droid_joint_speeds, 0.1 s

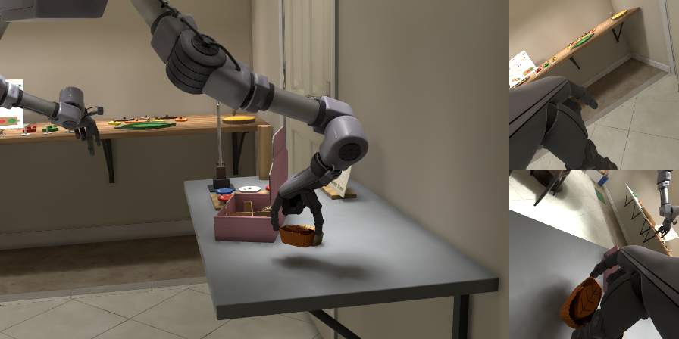R joints 0 45 61 82 -94 -143, 268 -529 855, 14 10 -99, -39 92 3, 51, tips 15 2 125, 25 93 125, 5 43 69, -11 41 61, -27 38 55. L joints -32 29 98 -25 -48 93, 302 509 892, 18 6 -98, -54 -83 -15, 55, tips 15 1 125, 25 -94 126, 5 -44 74, -11 -40 66, -27 -38 59. Torso joints 623. Base. Camera -575 -1410 1247, 62 75 -21, 77 -64 -3

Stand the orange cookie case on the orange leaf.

[-0.18, 0.15, 0.27, 0.20, 0.04, 0.16, 0.62, 0.000, 0.000, 0.000, 0.000, 0.000, 0.000, 0.000, 0.000, 0.000, 0.000, 0.000, 0.000, 0.000, 0.000, 0.000, -0.01, -0.01, 0.00, -0.01, 0.00, 0.00, 0.43, 0.000, 0.000, 0.000, 0.000, 0.000, 0.000, 0.000, 0.000, 0.000, 0.000, 0.000, 0.000, 0.000, 0.000, 0.000, 0.000, 0.000, 0.000, 0.00]
